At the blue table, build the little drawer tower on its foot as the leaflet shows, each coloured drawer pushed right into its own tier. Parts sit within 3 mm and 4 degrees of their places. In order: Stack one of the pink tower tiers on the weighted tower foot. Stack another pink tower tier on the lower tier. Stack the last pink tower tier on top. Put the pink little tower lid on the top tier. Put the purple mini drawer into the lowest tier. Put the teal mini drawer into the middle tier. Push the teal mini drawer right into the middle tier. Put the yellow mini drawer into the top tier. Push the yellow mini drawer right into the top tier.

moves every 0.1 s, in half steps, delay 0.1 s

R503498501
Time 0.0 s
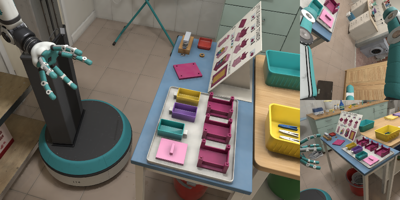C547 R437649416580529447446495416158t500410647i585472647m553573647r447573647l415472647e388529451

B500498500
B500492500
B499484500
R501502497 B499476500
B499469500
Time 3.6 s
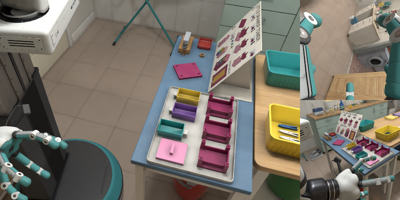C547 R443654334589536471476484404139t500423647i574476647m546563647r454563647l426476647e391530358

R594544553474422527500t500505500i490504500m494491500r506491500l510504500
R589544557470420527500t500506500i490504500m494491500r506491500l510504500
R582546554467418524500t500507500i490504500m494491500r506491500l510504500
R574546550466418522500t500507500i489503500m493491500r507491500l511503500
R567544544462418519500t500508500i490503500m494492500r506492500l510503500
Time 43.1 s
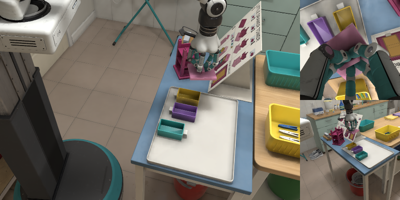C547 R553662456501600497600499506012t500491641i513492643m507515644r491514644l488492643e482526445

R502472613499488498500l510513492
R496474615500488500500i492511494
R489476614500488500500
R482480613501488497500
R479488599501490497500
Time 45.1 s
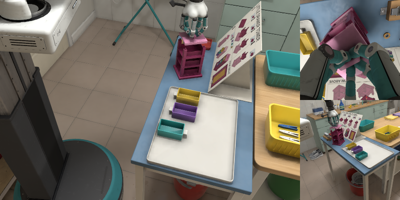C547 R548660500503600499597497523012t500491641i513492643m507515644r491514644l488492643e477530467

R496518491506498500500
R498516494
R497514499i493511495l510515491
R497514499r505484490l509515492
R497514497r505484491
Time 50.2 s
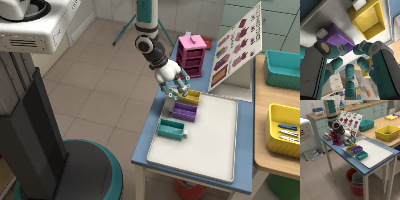C547 R533687436554583485580444477028t500478647i521493646m513518647r487518647l479493647e486534444

hold
hold
R488508492503498507500
R476520484505498517500
R471540477506498521500
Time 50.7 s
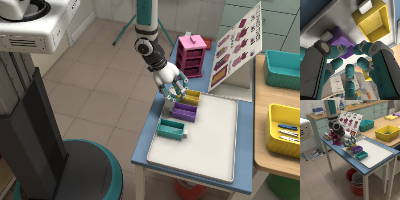C547 R530691434547588487584452477028t500478647i521493646m513518647r487518647l479493647e487535441

R471556475506498521500
R483554483503500514500
R499542492
R509526496
R515512494
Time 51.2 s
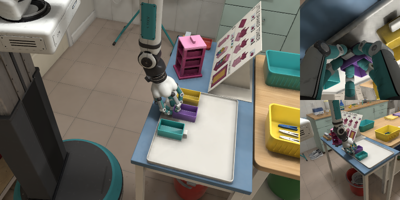C547 R528703431539591489588459476028t500478647i521493646m513518647r487518647l479494647e492544437

R511504496
R503500497
hold
Rt500502500i499501500m500498500r501498500l502500500
R497498499t500506500i495502500m498496500r503496500l506502500
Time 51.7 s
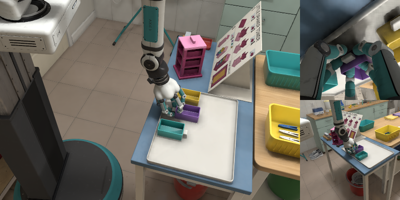C547 R529703431539591489588459476027t500478647i521493646m512518646r488518647l479493647e492545437

Rt500509500i492503500m496493500r505493500l509503500
Rt500506500m497496500r503496500l506502500
Rt500502499i498500499m499498499r501498499l503501498
R497500499t500505497i494501496m497494496r503494496l508502495
Rt500508495i489503493m494490493r506490493l512503493
Rr506490493l512503493
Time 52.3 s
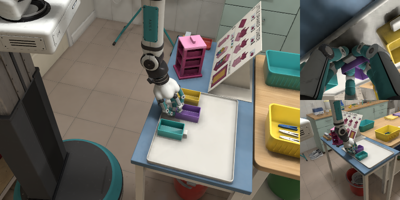C547 R529704431539591489588459476019t500483647i517495647m510514647r490514647l483495647e492545437

Rt500508495r505491494
Rm495493495
Rr504492496
Rm496493496
hold
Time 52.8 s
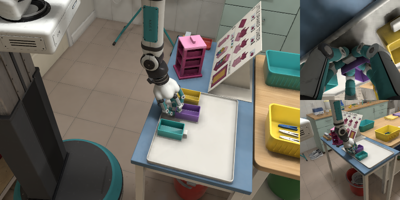C547 R529704431539591489588459476017t500483646i517495646m509514645r491514646l484495647e492545437

hold
R497484497
R497468499
R503446501502500499500
R504426505504498499500
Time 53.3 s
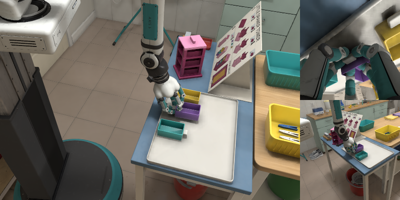C547 R529699431539591489588459476017t500484646i517495646m509514646r491514646l484495647e489539437

R500404511504496499500
R491390516504494500500i489502494m497492496r504491495l512502494
R474404521503490501500
R458430525500482500500
R447464534498474501500
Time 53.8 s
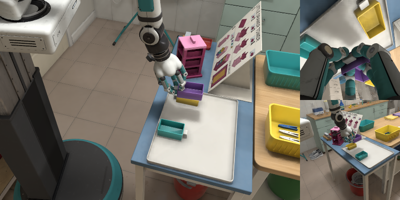C547 R526674436540591494589459481017t500483646i517495646m509514646r491514646l484495647e474516437

R438490544494466502500
R436502562494452502500
R445504573496444501500
R465508563497454503500r503491496
R487518548499466503500
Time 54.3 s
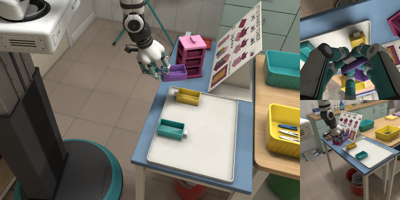C547 R511672452539592506590461521017t500483646i517495646m509513646r491513646l484495647e471514445

R499548535501476502500
R501580525503484501500
R496592517503490501500m498492497
R492586507503496501500
R491558510
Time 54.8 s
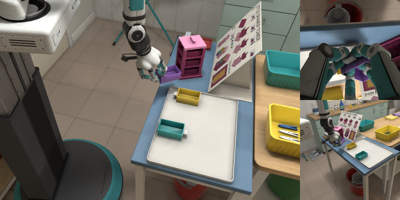C547 R510690460535593513586463536017t500483646i517495646m510513646r491513646l484495647e484533451

R491530521502500499500
R491514549
R492506578
R493504591
R496502588
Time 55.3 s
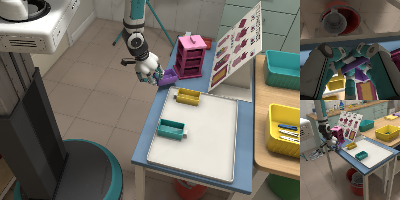C547 R508698477535593514585462536017t500483647i517495646m510513646r491513646l484495647e482538466

R503500561
R511498532
R509498512i489502495m498493496r502491496
hold
hold
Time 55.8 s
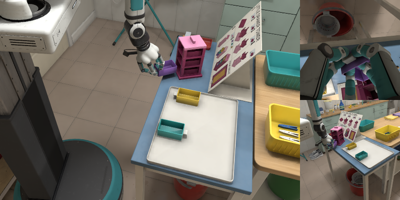C547 R510698486535593514586462536017t500483647i517494646m510513646r491513646l484495647e479539472

hold
R504498499504500499500
R510496498505500496500
R513496499
R511498500
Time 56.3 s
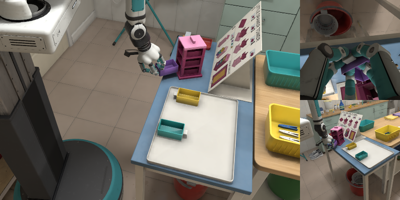C547 R512698487536592516585460535017t500483647i517494646m510513646r491513646l484495647e480539471

R511498496
R514498492
R511498500502506499500
R506498510502512499500
R505498517500516500500
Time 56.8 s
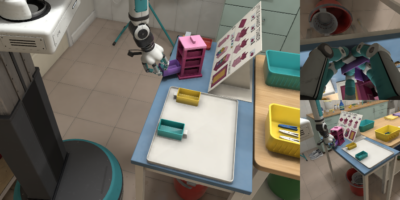C547 R515698487537592515586460531017t500483647i517494646m510513646r491513646l484495647e480540471

R505498517500516500500
R502498510
hold
Ri488502494m499493497r501492496l512502494
hold
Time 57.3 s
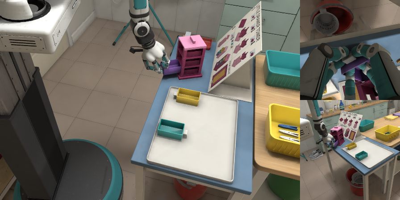C547 R516698490538592512588460525017t500483647i517494646m510513646r491513646l484494647e479540474

R500498500
R509498505500504500500
R519498510500506500500
R530498512500504500500
R539498510
R533498506500502500500
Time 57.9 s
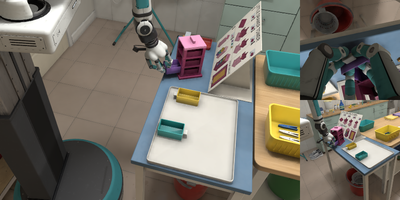C547 R522698492538592511589460522017t500483647i517494646m510513646r491513646l484494647e480542474

R523498504t500507497i491501496m499495498r501494498l509502496
R512498502t500502499i497500499m500498499r500498499l503501499
Rt500499500i501500500m500501500r499500500l499500500
hold
Ri501500500m501500500r499501500
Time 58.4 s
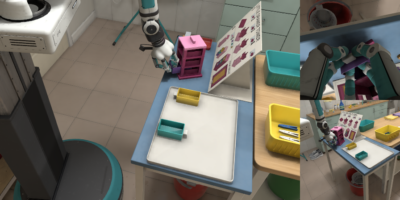C547 R527699493538592510589460521020t500481647i518494647m510514646r490514647l483494647e480542474

Rt500499500m501500500l499500500
Rt500497499i503499499m503502499r498502499l497499499
Rt500496499i504499499m503503499r498503499l496499499
Rt500498500i503499500r498502500
Rt500499500i501499500m501501500
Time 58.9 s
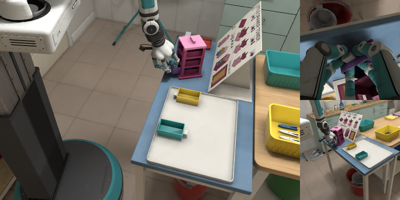C547 R527699493538592510589460521026t500478646i521493646m512517645r488516646l480493646e480542474

R499496498m500501501r499501500
R499484498i499500500r499501500
R494472496501500497500
R475476493502500488500i500500501
R457492489502500478500t500501500m500499500r501500500l501500500
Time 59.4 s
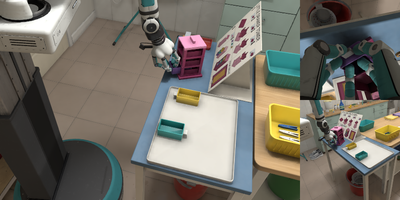C547 R526695493540591511588458521029t500478646i521493646m513518646r487518646l478493646e478539474

R453510491505500474500t500504500i496501500m498496500r503497500l504501500
R462522491506500476500i495502500r505494500l507503500
R488528496503500486500t500504500m497497500r502497500l504502500
R516526502t500504500i495502500m497496500r503496500l504502500
R535514506t500504500i495502500r502497500l504501500
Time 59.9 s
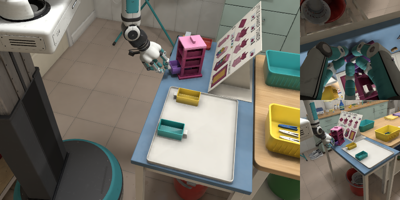C547 R519699492556582513580443519019t500482646i517494647m511514646r490514646l483495646e479547479

R537502507t500501500i499501499m500499500r500499500l501500500
R530498505t500504498i494502497m497496497r503495497l506502497
R521498504t500501500i498500500m499499500r501499500l501500500
R516496502i499500500m499499500r501499500l501500500
R511496500t500503499i496501498m497496498r503497498l504501498
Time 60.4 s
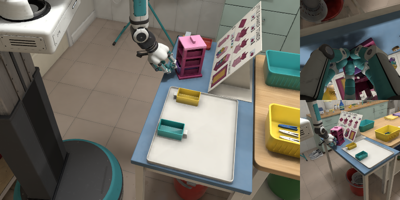C547 R528701494555582513580443519011t500486646i512496646m508511646r492510646l487496646e481548477

Rt500507496i491503494m494492494r506492494l510503494
R500498500i491503495m494492495l509503495
Rt500502499i496501498m498497498r502497498l504502498
Rt500500501i500501500m499500500r500499500l500501500
R499498498
